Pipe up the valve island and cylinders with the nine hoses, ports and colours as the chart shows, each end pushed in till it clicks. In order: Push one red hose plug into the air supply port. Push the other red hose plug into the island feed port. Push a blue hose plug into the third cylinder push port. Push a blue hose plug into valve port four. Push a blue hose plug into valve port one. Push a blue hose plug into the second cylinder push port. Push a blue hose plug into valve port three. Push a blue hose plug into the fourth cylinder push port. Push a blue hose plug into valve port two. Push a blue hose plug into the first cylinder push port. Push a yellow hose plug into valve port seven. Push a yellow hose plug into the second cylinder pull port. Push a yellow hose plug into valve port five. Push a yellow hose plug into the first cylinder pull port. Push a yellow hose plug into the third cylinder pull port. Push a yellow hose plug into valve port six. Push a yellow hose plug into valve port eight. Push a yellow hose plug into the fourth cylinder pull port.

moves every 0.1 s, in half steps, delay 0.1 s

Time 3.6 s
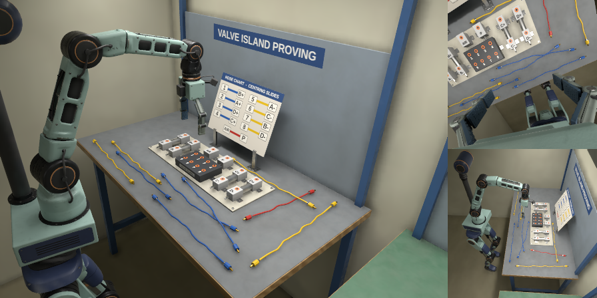C529 R473642543500600500548500412138e402560491

hold
B505500505
B518500516
B534500530
B546500540
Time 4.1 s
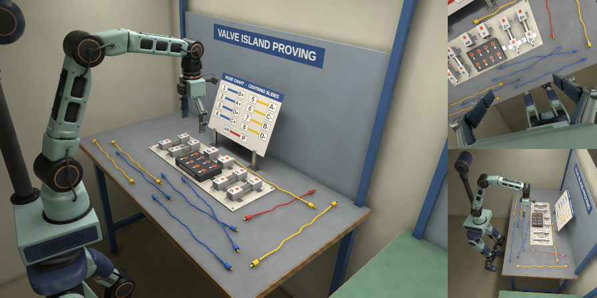C529 R474641548501600500550500414138e404560493

B550501543
B545501540
B534500530
B518500517
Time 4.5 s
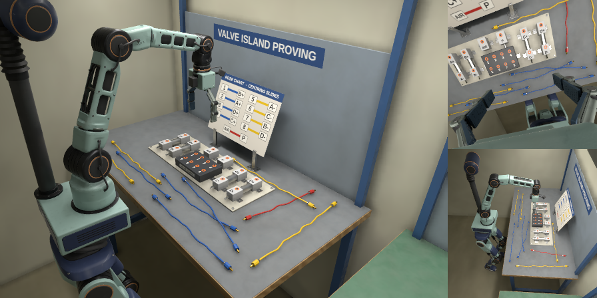C529 R481642572500600500561500421138e418560508

hold
hold
hold
hold
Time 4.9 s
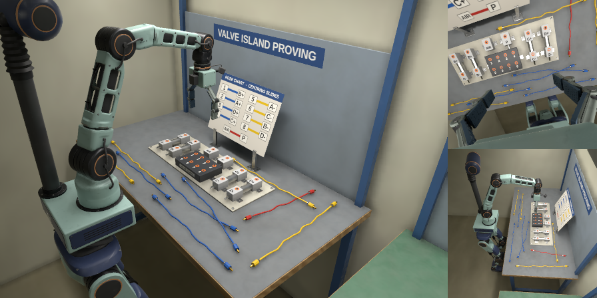C529 R481642574501600500562500422138e421560511

hold
hold
R515500493501498499460
R535504484504494496460
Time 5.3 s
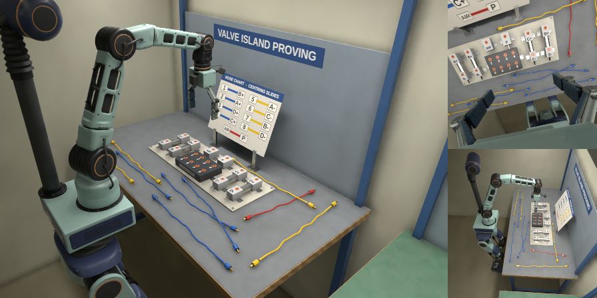C529 R481642574501600500562500422138e421560511

R553522465507494493460
R560542450508494491460
R557556441508494491460
R554564438508494491460
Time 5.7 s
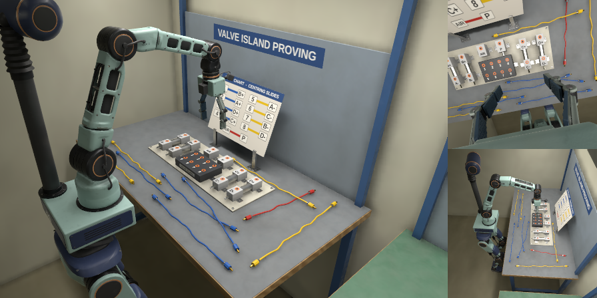C529 R493648566506600505566500425098e422559508

R549566439507494490460
R546566439507496490460
R546566439508496491469
R547566440508496491500
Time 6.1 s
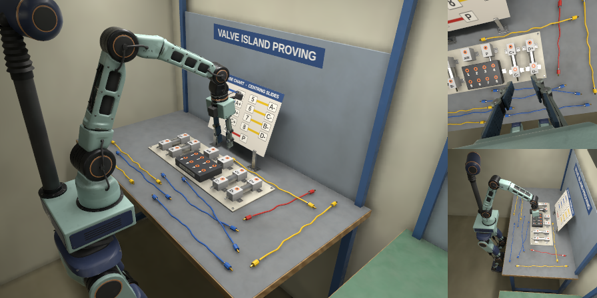C529 R504663552511599511569500428039e425559504

R552566441508494489500
R557566447508492489500
R563562452510488490500
R572560458511486489500
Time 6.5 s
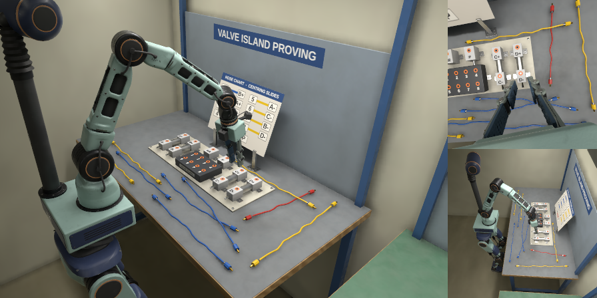C529 R516678540517597519573500432030e432561502

R580556466511484489500
R583550478513480490500
R590542490515478490500
R596534499515474490500
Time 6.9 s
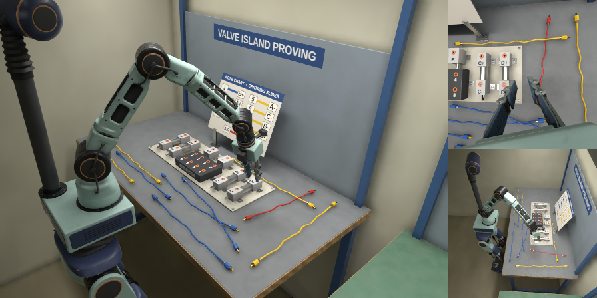C529 R533690533521593530582500443030e449569497

R598526511515472490500
R596520521515472490500
R598522526517472491500
R595526531520470491500
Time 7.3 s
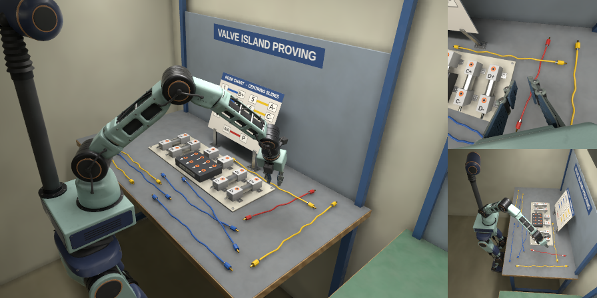C529 R555695535519588545592500461030e467584489

R584538540521470493500
R569546544521472493500
R540546542517478494500
R516540535514486497500
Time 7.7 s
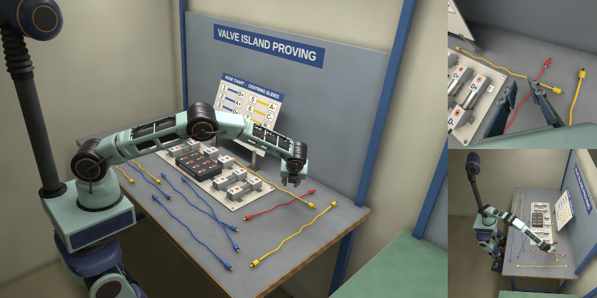C529 R572704543511579560598501481030e484611485

R505528530511492497500
R502516518506496497500
R502506507501498499500
hold
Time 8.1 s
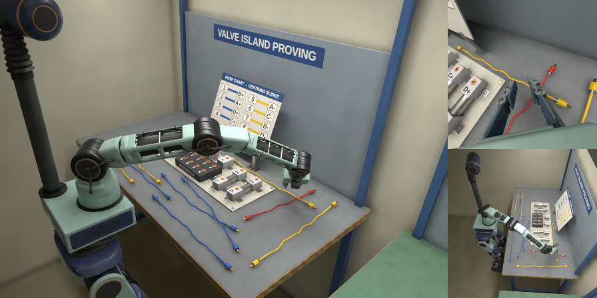C529 R573710548508576565599500487030e488623486

hold
hold
hold
R503516511500500500512
R505532524
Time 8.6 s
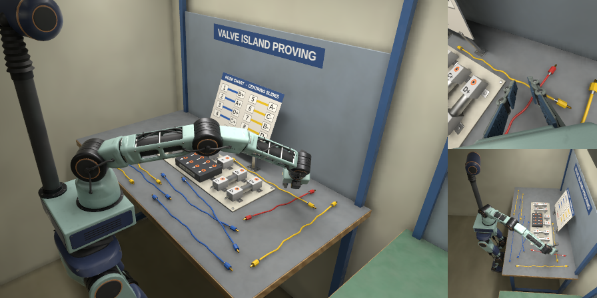C529 R573710548508575565599500487030e488624486

R505540527
R505538521
R503532514
R503524508
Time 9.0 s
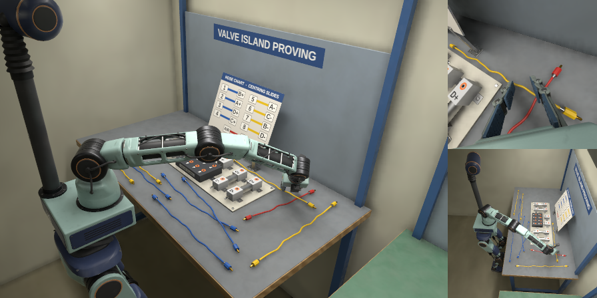C529 R574719553508576565599500488042e489632490

R501514504
R501508501
hold
hold
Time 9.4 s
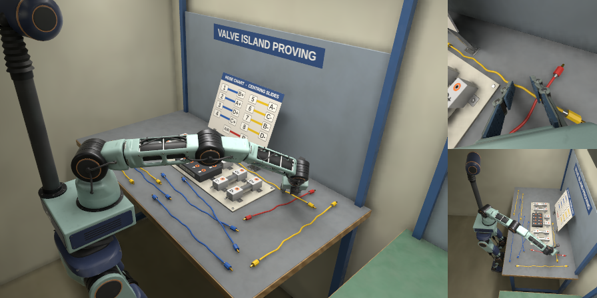C529 R574721554508575565599500488042e489635491

R500502500500500500460
R500502500500500500460
R500502500500500500490
R500502500500500500490
R500502500500500500490
R500502500499500499490
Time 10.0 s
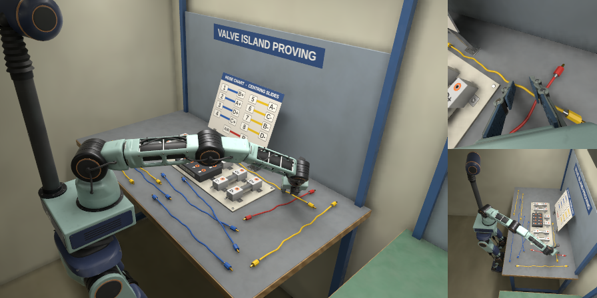C529 R574721554508575565599500488034e489636491

R500502500499500499490
R503502500500500500469
R503502500
hold
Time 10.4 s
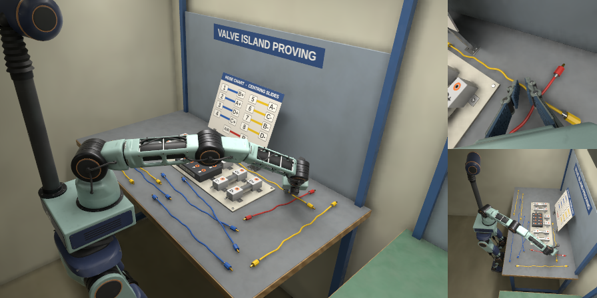C529 R574721554508575565599500488012e489636491

hold
hold
hold
hold
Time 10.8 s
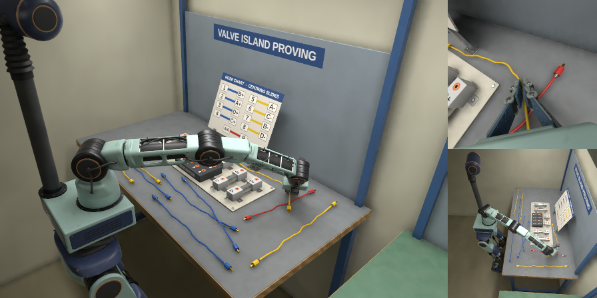C529 R574721554508575565599500488005e489636491

hold
R499474499
R500446494
R500420477
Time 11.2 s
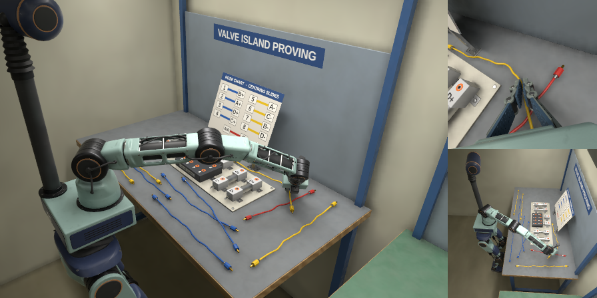C529 R574718554508575565599500488005e489634490

R498410462500500500500
R498404451503500500500
R496404446
R498408448504498501500
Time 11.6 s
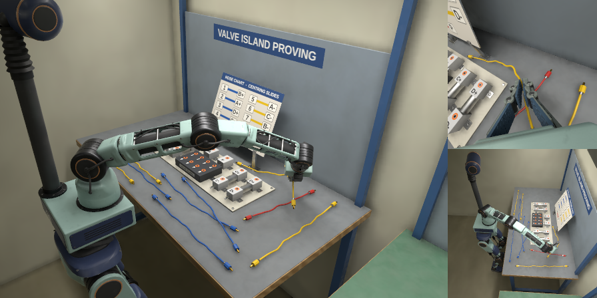C529 R574698545509575566599499487005e486618484

R498406448504500501500e484454476
R501406450504502501500
R501402456503502500500
R504400462504504499500
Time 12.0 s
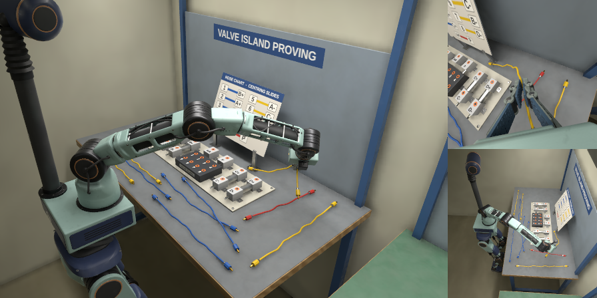C529 R574677534510573568599500486005e482607478

R505396469506506500500
R507396476506508500500
R510394481506510500500
R514396483507516498500
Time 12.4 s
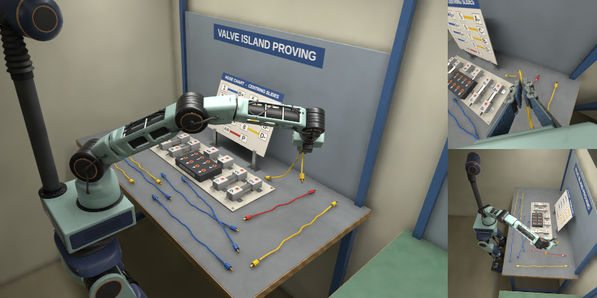C529 R575654527514571569598500481005e478599475

R517400483507522498500
R520420483506528500500
R520442486504534499500
R520464488503538497500
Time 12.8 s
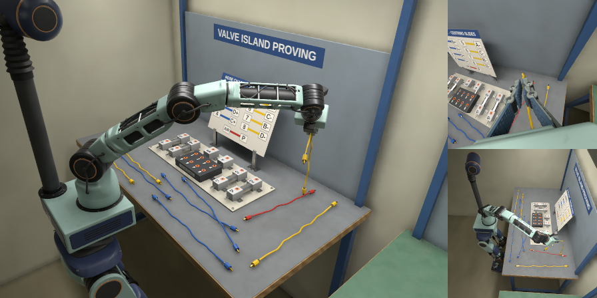C529 R579634523527568569593501463005e473591474

R518478490500538497500
R520488491500538500500
R520492491500538500500
R515494493499530499500
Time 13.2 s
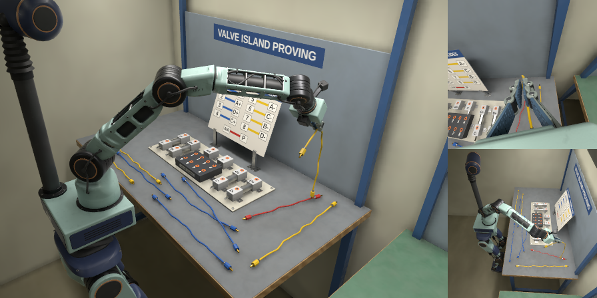C529 R583630521546566559578501438005e464580476

R510494496500522500500
R508498497499516501500
R504500499499510501500
R503500500
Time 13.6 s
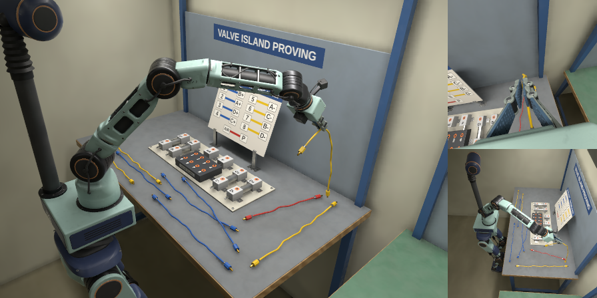C529 R585629520554567551568500427005e460576480

hold
R500500500
hold
hold
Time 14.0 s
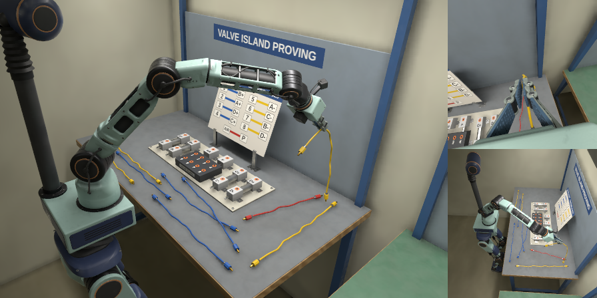C529 R586629520555567550567500426005e459576480

hold
hold
hold
hold
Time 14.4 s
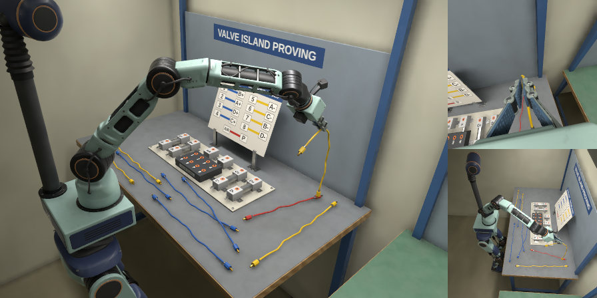C529 R586629520555567550567500426005e459576480

hold
hold
hold
hold
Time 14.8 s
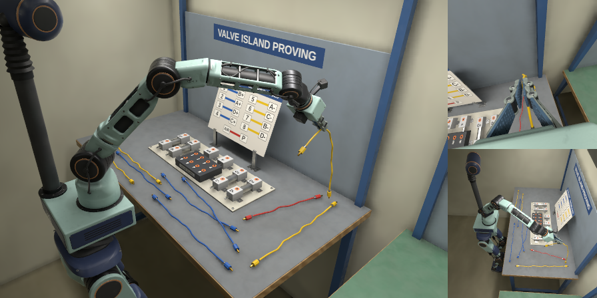C529 R586629520555567550567500426005e459576480

hold
hold
hold
hold
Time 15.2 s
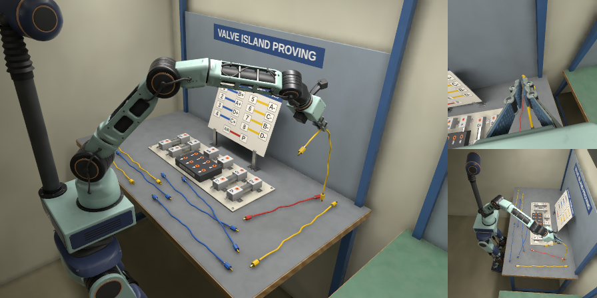C529 R586629520555567550567500426005e459576480

hold
hold
hold
hold
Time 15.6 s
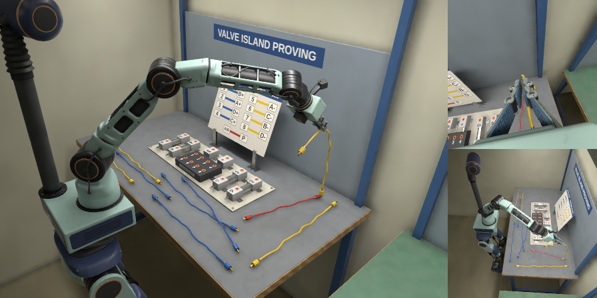C529 R586629520555567550567500426005e459576480

hold
hold
hold
hold
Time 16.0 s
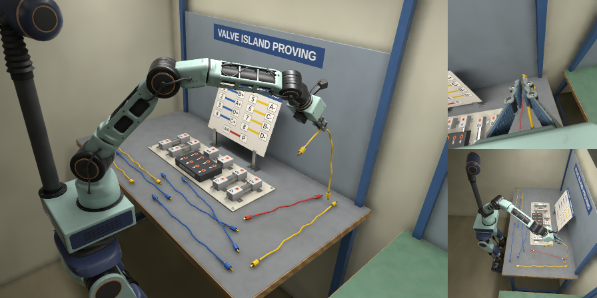C529 R586629520555567550567500426005e459576480

hold
hold
hold
hold
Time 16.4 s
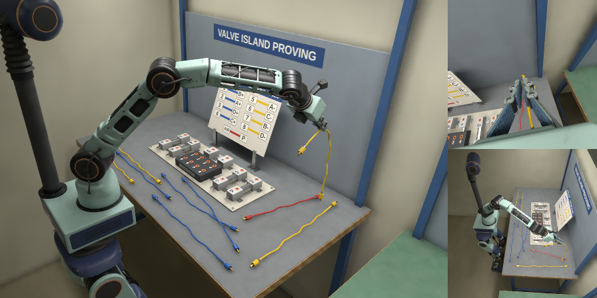C529 R586629520555567550567500426005e459576480

hold
hold
hold
hold
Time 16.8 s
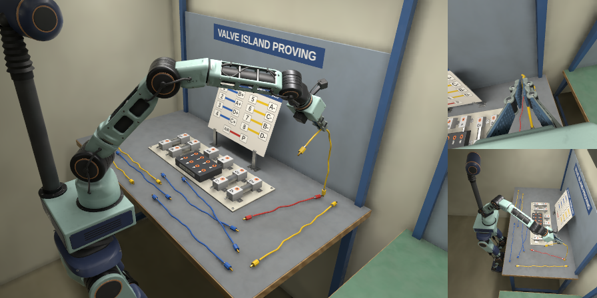C529 R586629520555567550567500426005e459576480

hold
hold
hold
hold
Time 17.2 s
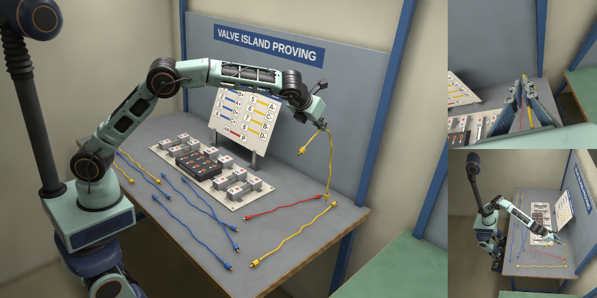C529 R586629520555567550567500426005e459576480

hold
hold
hold
hold
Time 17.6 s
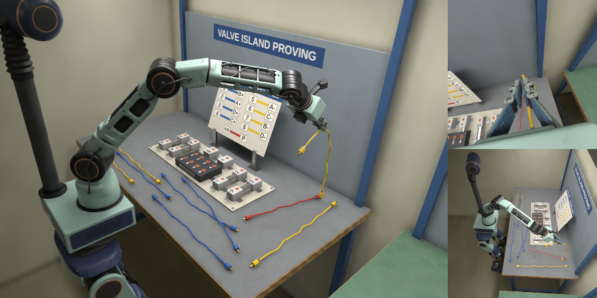C529 R586629520555567550567500426005e459576480

hold
hold
hold
hold
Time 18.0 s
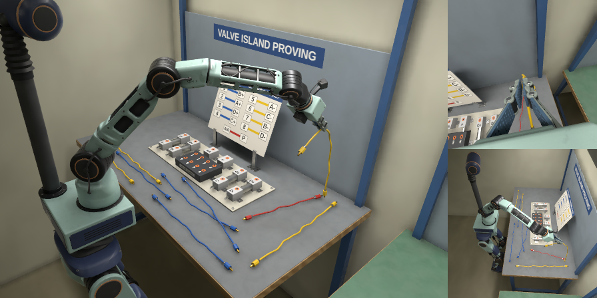C529 R586629520555567550567500426005e459576480

hold
hold
hold
hold
